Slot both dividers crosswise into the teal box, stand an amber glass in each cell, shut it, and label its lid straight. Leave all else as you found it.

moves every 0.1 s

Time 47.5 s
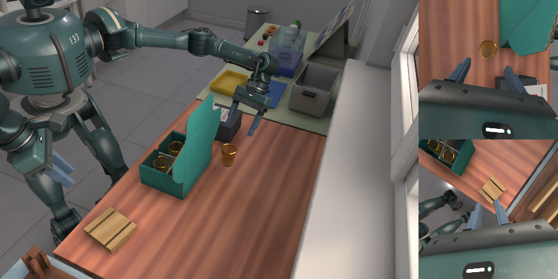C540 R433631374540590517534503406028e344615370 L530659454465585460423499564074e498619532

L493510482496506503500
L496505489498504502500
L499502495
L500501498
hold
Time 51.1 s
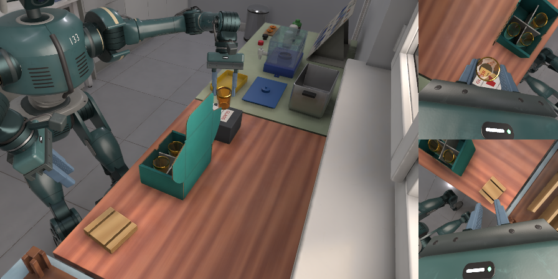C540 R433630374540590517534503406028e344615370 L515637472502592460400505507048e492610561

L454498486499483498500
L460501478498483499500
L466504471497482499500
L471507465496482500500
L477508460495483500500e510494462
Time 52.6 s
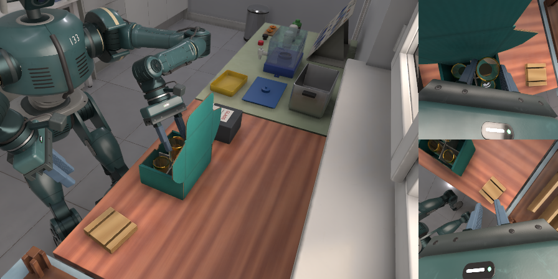C540 R433630374540590517534503406028e344616370 L485647421538582457425500434048e496610512

L500500499
hold
hold
hold
L504508497
L508518494
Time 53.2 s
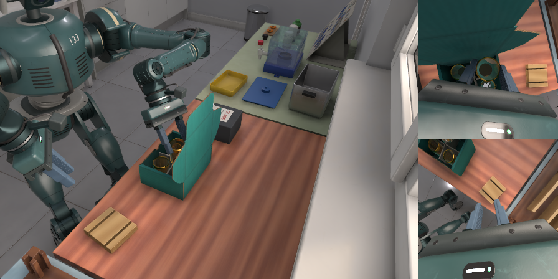C540 R433630374540590517534503406028e344616370 L486650420538582457425500434048e496611512

L508525494
L506528495
L503530497
L501531499
L500525501e500509502
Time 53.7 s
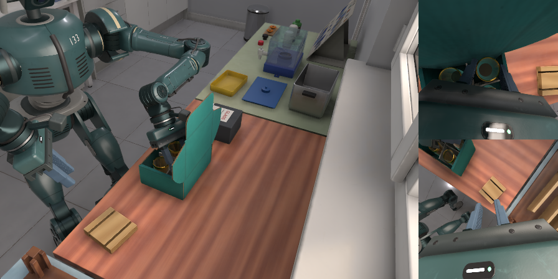C540 R433630374540590517534503406028e344616370 L488666418538582457425500434048e496619512

L500519501e499505499
L500514501
L500511500500500500510
L500505500500500499506
hold
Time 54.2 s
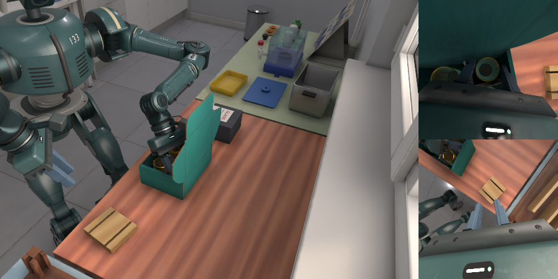C540 R433630374540590517534503406028e344615370 L488671418538582457425500434054e496621512

L499500500500500500500
L500498500
L500486500
L500472501
L500464506500502500500
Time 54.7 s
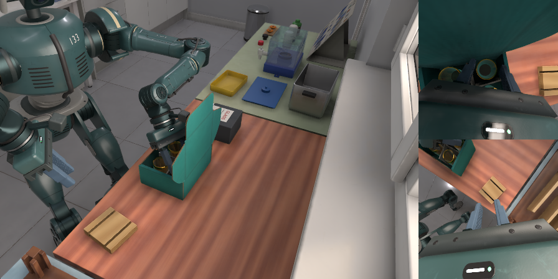C540 R433630374540590517534503406028e344615370 L488663419538582457425500434054e496619512

L501462513501506501500
L502466526502511501500
L503472538502515501474
L504475543502517501500
L505476543502518501500
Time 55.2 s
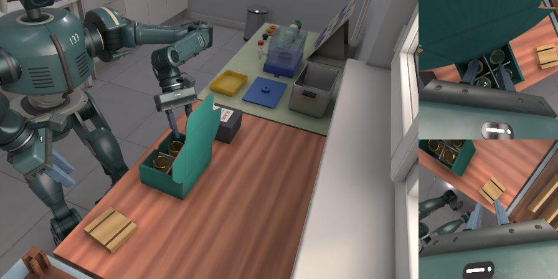C540 R433630374540590517534503406028e344615370 L490646436526584452411501455037e498612531

L508476542503518501500
L512476540502518501500
L516476538502518501500
L520475537502518501500
L524475535502518501500e490495529
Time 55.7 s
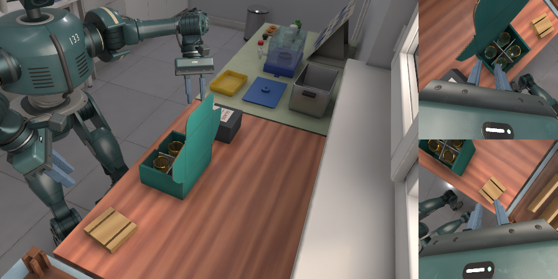C540 R433630374540590517534503406028e344615370 L498633458508586449401501487028e494609556

L527475533501519500500e491495523
L528475532501519500500
L528475532502518501500
L526477530501516501500
L522481525501514500500
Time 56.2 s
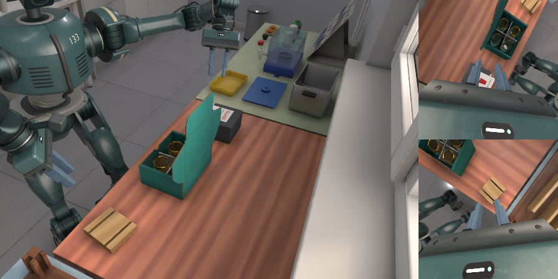C540 R433630374540590517534503406028e344615370 L513619475490586450402500519028e491608563

L513489515501509499500
hold
L500500500500500500500
hold
B500499501
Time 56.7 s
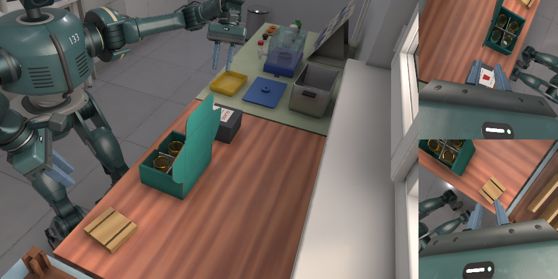C540 R433630374540590517534503406028e344615370 L515617477488586451403500524028e491607563

B499498510
B497495526
B494492544
L500500500 B493489556
B492488563
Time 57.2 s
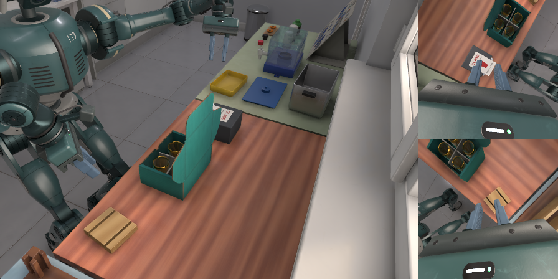C540 R445630383537590523547503412028e356615366 L511618497495587450400500510028e479607575

B493488562
B494490554
B495492542
B497495525
hold
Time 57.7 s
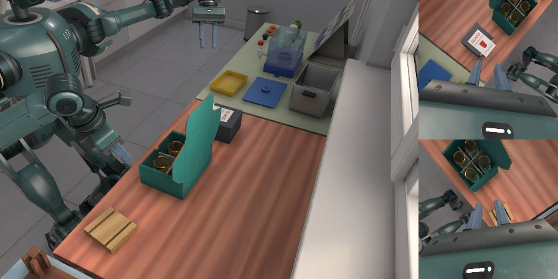C540 R457630394533590528561503421028e374615364 L505617517503586450400500494028e457607591

hold
hold
hold
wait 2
R500503500e500503500 L500503500e500503500
R500510500e500510500 L500510500e500510500
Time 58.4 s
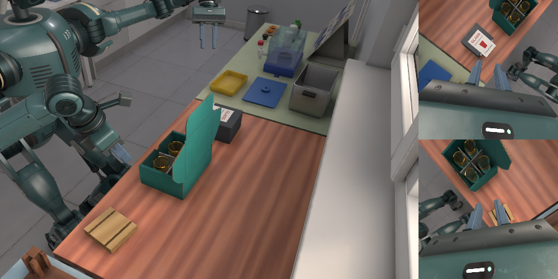C540 R457631394533590528560503420028e374616364 L505618517503587450400500494028e458607591

R500518500e500517500 L500518500e500518500
R500523500e499522500 L500523500e499522501
R500527500e499525500 L500527500e498523501
R500526500e499524500 L500526500e499523501
R500522500e500522500 L500522500e500522500
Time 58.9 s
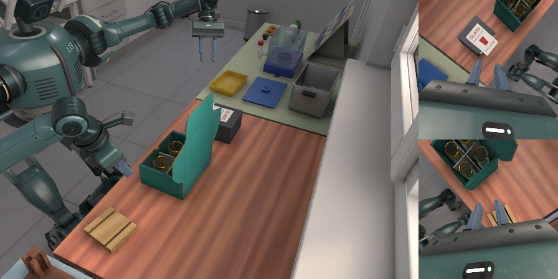C540 R457644394533590528560503420028e373628364 L505631517503587450400500494028e457619592

R500521500e500522500 L500521500e500522500
R500521500e500522500 L500521500e500522500
R500519500e501520500 L500519500e501521499
R500515500e502518501 L500515500e501519497
Re503510502 L500507500e502510497
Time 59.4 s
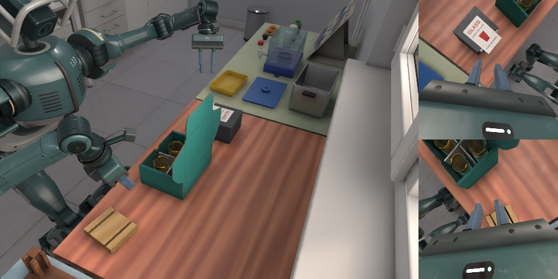C540 R457654394533590528561503420028e374639364 L505642517503587450400500494028e457630591

hold
L500500500
R500502500
hold
L500501499
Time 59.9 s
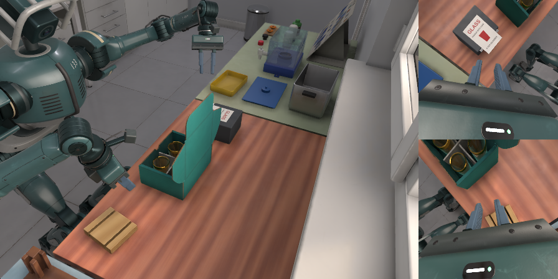C540 R457655394533590528560503420028e374640364 L505642517503587450400500494028e458631591

R507498498500496500500 L504502485500504500500
R515496495500491499500 L508505466501510500500
R520495493501489499500 L511507454501513500500
R520494493501488499500 L512507450501514499500
R521493493500488498500 L512507450501514499500
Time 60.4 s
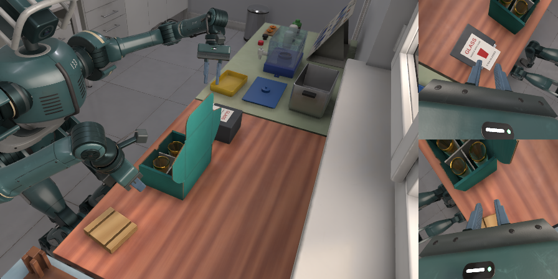C540 R465652392529589534572503431028e382638367 L510644499494587451401500512028e468630576

R521494493500488498500 L512507450501514500500
R521494493500488498500 L512507450501514500500
R520494493500488499500 L512507450501514499500
R519494493500489499500 L511506455500513499500
R516495494500491499500 L509505463500511499500
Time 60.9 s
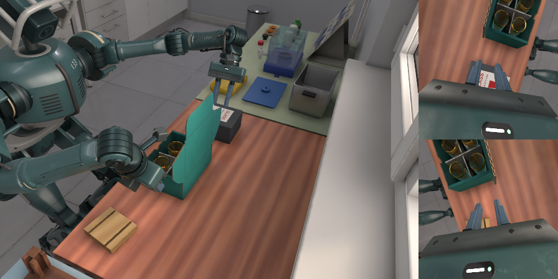C540 R476649388523589540586501449028e396632376 L517648472482588456407500538028e477627546

R511497496500494499500 L506503475500507499500
R507498497500496499500 L503502485500504500500
L502501493500502500500
L502500497
R500500500
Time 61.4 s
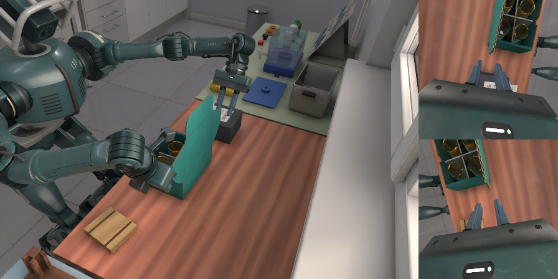C540 R479648387521588542589500455028e401629380 L519649464478588458411500545028e476625534

hold
hold
R506501505 L497502494500499499500
R512501511 L495503489
R514501514499499500500 L494502488500499500500
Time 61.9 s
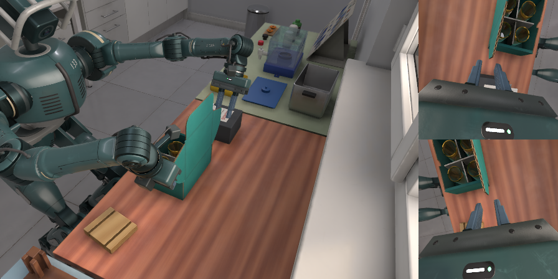C540 R483648390521588542589500455028e403628382 L517650461480588458410501544028e476625534

R512501513 L494501489
R509500513 L494500489
R507500512 L495500490
R504500507 L497500494
R501500503
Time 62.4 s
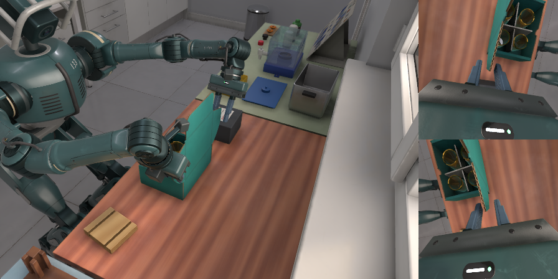C540 R486648395521589541590500456028e406627387 L515650457480588458410500544028e476625531

hold
R500500500500500500472 L500500500500500500472
hold
hold
hold
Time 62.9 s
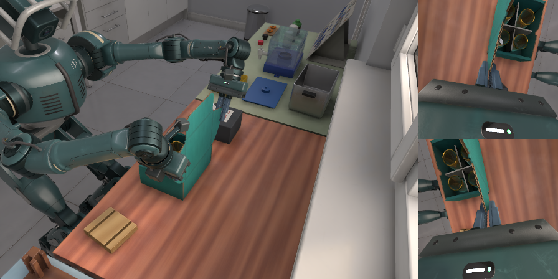C540 R486648396521589541590500456003e406627387 L515650457480588458410500544003e476625531

hold
hold
R499500500500501500500 L500500500500499500500
R497500502500508500500 L497500501500492500500
R494500504500515499500 L494500502500485500500
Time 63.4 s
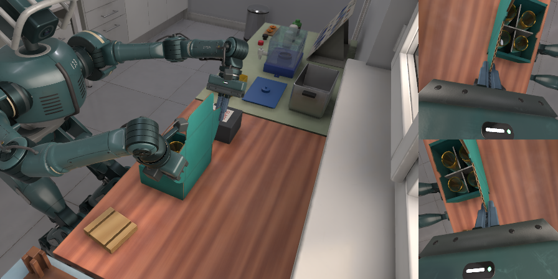C540 R485648396524589540586500448002e405629384 L514650457483588456407500536002e477626533

R493500506500518499500 L492500502500482500500
R493500506500518500500 L491500502500482501500
R493500507501518500500 L491500502500482501500
R493500508501518500500 L491500501500482501500
R494500508500518500500 L491500500500481501500
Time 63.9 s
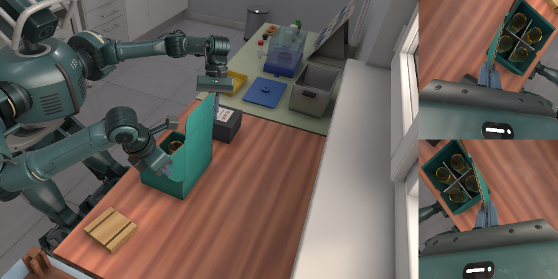C540 R481648399537588529563499422002e395633375 L509650458499588453400501503002e477628546

R495500508500518500500 L491500500500481501500
R496500508500518500500 L492500499501482501500e498494509
R497500509500518500500 L492499498501482501500e498490505
R497500509500518499500 L491500498500481500500e498491505
R497501509500518499500 L491500498500481499500e499495502
